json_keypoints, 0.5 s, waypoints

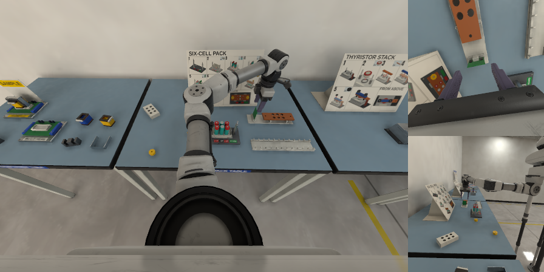R 808 -280 926, 2 1 -100, -100 2 -2, 64. Base. Head 0 53. Camera 244 0 1408, 60 0 -80, 0 -100 0
{"arm": {"points": [805.7, -280.9, 1045.9, 849.5, -280.7, 926.6, 765.9, -278.8, 925.2]}, "base": [0.0, 0.0, 0.000], "head": [0.000, 0.926]}

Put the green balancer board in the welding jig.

{"arm": {"points": [808.5, -287.5, 1012.2, 850.3, -284.7, 892.2, 766.7, -282.7, 892.2]}, "base": [0.1, 0.1, 0.000], "head": [0.001, 0.924]}
